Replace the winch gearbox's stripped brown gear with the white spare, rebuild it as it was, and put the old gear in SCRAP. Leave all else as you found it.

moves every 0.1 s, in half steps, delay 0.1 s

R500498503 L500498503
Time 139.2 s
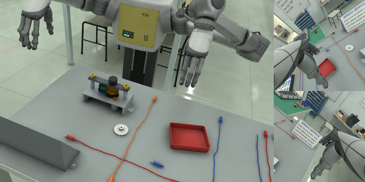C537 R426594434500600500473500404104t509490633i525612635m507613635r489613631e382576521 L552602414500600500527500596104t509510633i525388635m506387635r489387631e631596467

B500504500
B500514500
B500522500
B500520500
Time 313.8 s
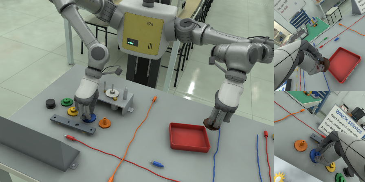C537 R468657411500600500463500407013t516535634i526564636m507565636r489544570e425566497 L578631388500600500537500593009t516464634i526437636m507439635r489454563e647601475

R500494503r500500497 Lt503494498
R500482503 Lt503494498
R500468503r500501498 Lt503494498
R500456503 Lt503494499
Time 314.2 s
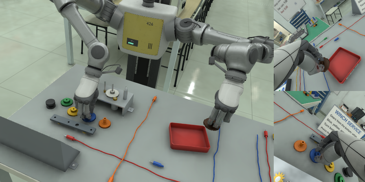C537 R468655411500600500463500407013t516536635i526565635m507565636r489544566e424566497 L578631388500600500537500593009t516463634i526437636m507439635r489454563e647601475

R500456503r500501498 Lt503494499
R498472501 Lt503494499
Ri499497499 Lt503494498
Rm499495498 Lt503494498
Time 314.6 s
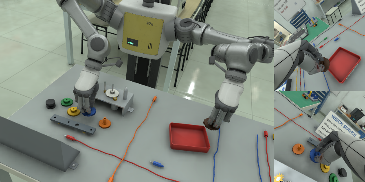C537 R469648411500600500463500407013t516536635i526565635m507565636r489545564e424562499 L578631388500600500537500593009t516464634i526437636m507439635r489454563e647601475

Lt503494498
R500496503 Lt503494499
R501480507e510488503 Lt503494499
R503458513501500502500 Lt503494499
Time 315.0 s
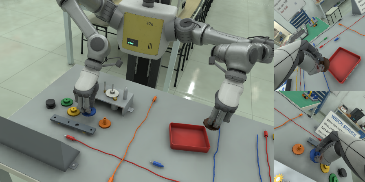C537 R469648411500600500463500407012t516536635i525565635m506564636r489545564e424562499 L578631388500600500537500593009t516464634i526437636m507439635r489454563e647601475

R512436531 Lt503494499
R523424551 Lt503494498
R529424569t500507498m500497499e502446544 Lt503494498
R535436582t500507498e504446547 Lt503494498
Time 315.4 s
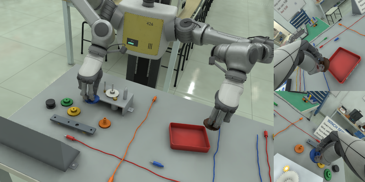C537 R472635418500600500463500407012t516536635i525565635m506564636r489545564e425554505 L578631388500600500537500593009t516463634i526437636m507439635r489454563e647601475

R539452591t500507498e504454543 Lt503494499
R538470590t500506498e503464536 Lt503494499
R527498566t500506498e504482518 Lt503494499
R514518537t500506498e504500499 Lt503494498
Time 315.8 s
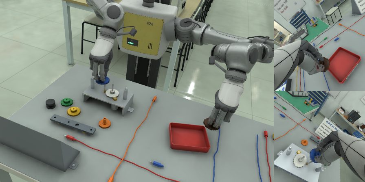C537 R480627436499600499464499407013t516536635i525565635m506565636r489545564e425544515 L578631388500600500537500593009t516464634i526437636m507439635r489454563e647601475

R505518516t499506498e502506493 Lt503494498
Rt499506498e501504494 Lt503494498
R498500504t499506498 Lt503494499
Rt499507498 Lt503494499
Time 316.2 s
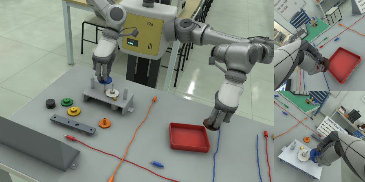C537 R481630438499600500463500407013t516536634i525565635m506565636r489545564e425543515 L578631388500600500537500593009t516463634i526437636m507439635r489454563e647602475

Rt499506498 Lt503494499
R500500503t499506498 Lt503494498
R500502503t499506498 Lt503494498
R500504503499500498500t499506499 Lt503494498
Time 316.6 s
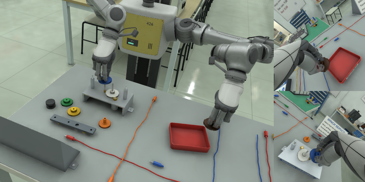C537 R481630439499600500463500407013t516536634i525565635m506565636r489545564e425544515 L578631388500600500537500593009t516463634i526437636m507439635r489454563e647601475

R497504502t499506499 Lt503494499
R497504502t499506499 Lt503494499
R498504501t499507498 Lt503494499
R498504501t499506498 Lt503494498
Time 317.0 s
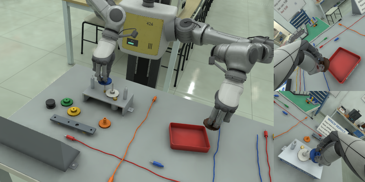C537 R481631439500600500463500407013t516536634i525565635m506565636r489545564e425544515 L578631388500600500537500593009t516464634i526437636m507439635r489454563e647601475

R500502503t498506498 Lt503494498
Rt498506498 Lt503494498
Rt498506498 Lt503494499
Rt498506498 Lt503494499
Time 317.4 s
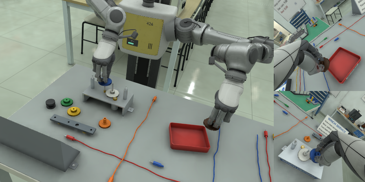C537 R481632438500600500463500407013t516536634i525565635m506565636r489545564e425545514 L578631388500600500537500593009t516463634i526437636m507439635r489454563e647601475

Rt498506498 Lt503494499
R498500501t498506499 Lt503494499
R497510502t498506499 Lt503494498
R498522504t498506498 Lt503494498
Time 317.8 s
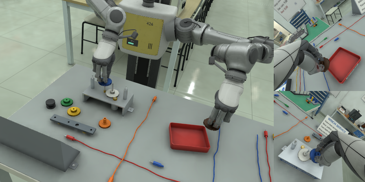C537 R481632438500600500463500407013t516536634i525564635m506565636r489545564e425545514 L578631388500600500537500593009t516464634i526437636m507439635r489454563e647601475

R500532503t498506498 Lt503494498
R500536503t498506498 Lt503494499
R498534504t498506498e505516481 Lt503494499
R498528504t498506498 Lt503494499
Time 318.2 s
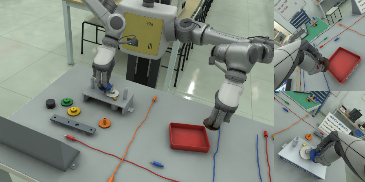C537 R481639438500600500463500407013t516536634i525565635m506565636r489545564e424548511 L578631388500600500537500593009t516464634i526437636m507439635r489454563e647601475

R500516503t498506499 Lt503494498
Rt498506499 Lt503494498
Rt498506499 Lt503494498
Rt498506498 Lt503494499
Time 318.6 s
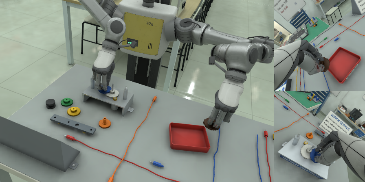C537 R481642439500600500463500407012t516536634i525565635m506564636r489545564e425549509 L578631388500600500537500593009t516463634i526437636m507439635r489454563e647601475

Rt498504499i500498499 Lt503494499
R498498501t499501500i500499500m500499500 Lt503494499
Rt500499500i500501500m500501500 Lt503494498
Lt503494498
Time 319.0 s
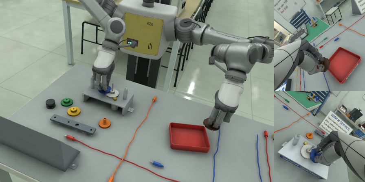C537 R481642438500600500463500407014t516535635i526565635m506565636r489545564e425549509 L578631388500600500537500593009t516464634i526437636m507439635r489454563e647601475

R498494504i500501500m500501500 Lt503494498
R498480504t500499500i500502500m500501500 Lt503494499
R500464503t500497500i500503500m500503500 Lt503494499
R500452503t499496500i500504500m500504500 Lt503494499
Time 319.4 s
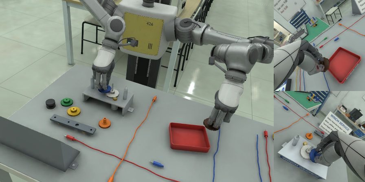C537 R481640439500600500463500407016t516534634i526567635m506566636r489545564e425549510 L578631388500600500537500593009t516464634i526437636m507439635r489454563e647601475

R496446501t500498500i500502500r500499503 Lt503494498
R477456487i500501500r500499505e496486518 Lt503494498
R456472471r500499505 Lt503494498
R436496454m500500499r500500504 Lt503494499
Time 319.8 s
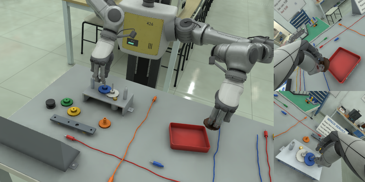C537 R478630437500600500463500407022t515531634i526570635m506570636r489544568e424545515 L578631388500600500537500593009t516463634i526437636m507439635r489454563e647601475

R422522447 Lt503494499
R419538447 Lt503494499
R423548448r500500501e473544478 Lt503494499
R431558455 Lt503494498
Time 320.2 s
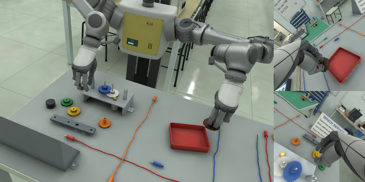C537 R463635425500600501463501407022t515531634i526570635m506570635r489544571e417551514 L578631388500600500537500593009t516464634i526437636m507439635r489454563e647601475

R442564462 Lt503494498
R463560476 Lt503494498
R481546489 Lt503494499
R494524499 Lt503494499
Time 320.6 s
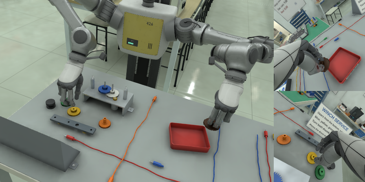C537 R453647418500600501464501407022t515531634i526570635m506570635r489544571e413560509 L578631388500600500537500593009t516463634i526437636m507439635r489454563e647601475

Lt503494499
Lt503494498
Lt503494498
R498502501 Lt503494498
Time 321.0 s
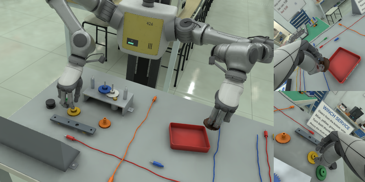C537 R452650418500600500463500407022t515531634i526570635m506570635r489544571e412562508 L578631388500600500537500593009t516463634i526437636m507439635r489454563e647601475

R498514501 Lt503494499
R500526503e504514486 Lt503494499
R500534503 Lt503494499
R500532503 Lt503494498
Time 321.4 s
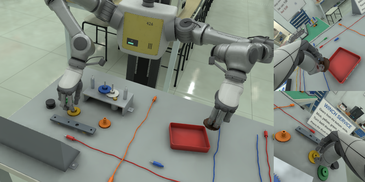C537 R452654418500600500463500407022t515531634i526570635m506570635r489544571e412564507 L578631388500600500537500593009t516464634i526437636m507439635r489454563e647601475

R497520502 Lt503494498
Lt503494498
Lt503494499
Lt503494499
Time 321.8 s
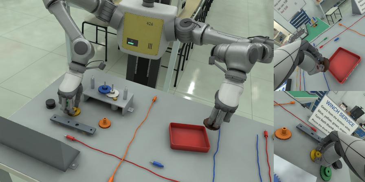C537 R452657418500600500463500407022t515531634i526570635m506570635r489544571e412566505 L578631388500600500537500593009t516463634i526437636m507439635r489454563e647601475

Rt500502500i500498500m500499500 Lt503494499
Rt501505500i500495500m500496500 Lt503494498
Ri500495500 Lt503494498
Rt501505500i500495500m500496500 Lt503494498
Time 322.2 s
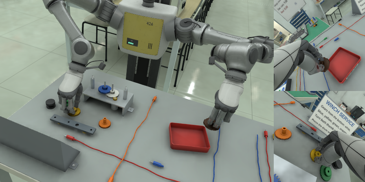C537 R452657418500600500463500407019t516533634i526568635m506569635r489544571e412566506 L578631388500600500537500593009t516463634i526437636m507439635r489454563e647601475

Rt500502500i500498500m501500500 Lt503494499
R500500503t501506498i499497499m500498499r500500498 Lt503494499
Rt501507498r500500497 Lt503494499
Rt501508498i499495499m500496499r500500497 Lt503494499
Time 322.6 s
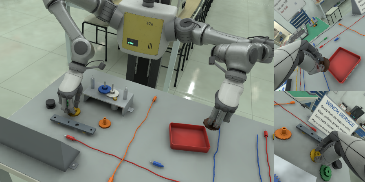C537 R452657418500600500463500407016t516535635i526566636m507567635r489544570e412566506 L578631388500600500537500593009t516464634i526437636m507439635r489454563e647601475

Rt501507498r500500497 Lt503494498
Rt501507498r500500497 Lt503494498
R498496501 Lt503494498
R498484501r500501497 Lt503494499
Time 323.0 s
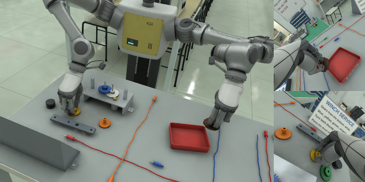C537 R452657418500600500463500407015t516535634i526566636m507566635r489544566e412566506 L578631388500600500537500593009t516463634i526437636m507439635r489454563e647601475

R500468503 Lt503494499
R500456503 Lt503494499
R500456503 Lt503494498
R500470503e511484504 Lt503494498
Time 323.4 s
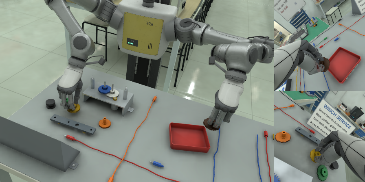C537 R452651418500600500464500407015t516535634i526566636m507566635r489545564e412563507 L578631388500600500537500593009t516464634i526437636m507439635r489454563e647601475

Lt503494498
R498498501 Lt503494499
Lt503494499
Lt503494499
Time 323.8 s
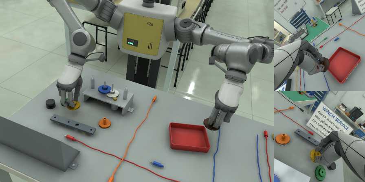C537 R452649418500600500463500407015t516535634i526566636m507566635r489545564e413561509 L578631388500600500537500593009t516464634i526437636m507439635r489454563e647602475

R500498503 Lt503494498
Lt503494498
Lt503494498
R500498503 Lt503494499
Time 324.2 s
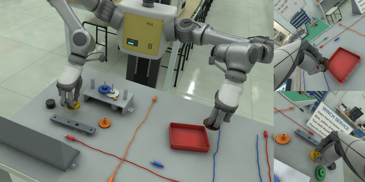C537 R452649418500600500463500407015t516535634i526566636m507566635r489545564e413561509 L578631388500600500537500593009t516463634i526437636m507439635r489454563e647602475

Lt503494499
Lt503494499
Lt503494498
R502490503 Lt503494498
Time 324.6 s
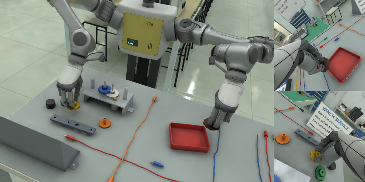C537 R452649418500600500463500407015t516535634i526566636m507566635r489545564e413561509 L578631388500600500537500593009t516464634i526437636m507439635r489454563e647602475

R505474506 Lt503494498
R519452511 Lt503494499
R539434520 Lt503494499
R558430531e536454510 Lt503494499
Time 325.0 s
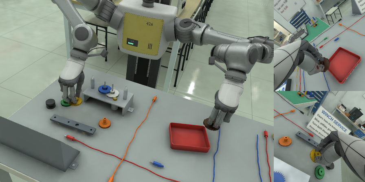C537 R455642419500600500463500407015t516535634i526566636m507566635r489545564e414558510 L578631388500600500537500593009t516464634i526437636m507439635r489454563e647602475

R573438537 Lt503494499
R582448542 Lt503494498
R586458544 Lt503494498
R588468543e556466496 Lt503494498
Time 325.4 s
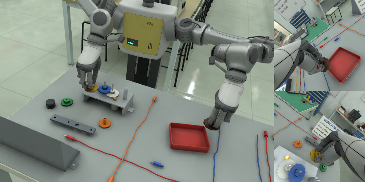C537 R471630427500600499463499407015t516535634i526566636m507566635r489545564e421549513 L578631388500600500537500593009t516463634i526437636m507439635r489454563e647601475

R589480544 Lt503494499
R573496537 Lt503494499
R544514524 Lt503494499
R517520512 Lt503494498
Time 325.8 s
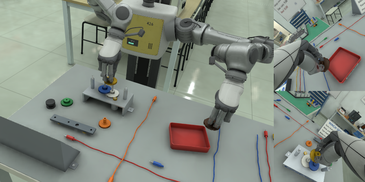C537 R486627434500600499463499407015t516535634i526566636m507566635r489545564e431543512 L578631388500600500537500593009t516464634i526437636m507439635r489454563e647601475

R504512505502500499500 Lt503494498
Lt503494498
Lt503494499
Lt503494499
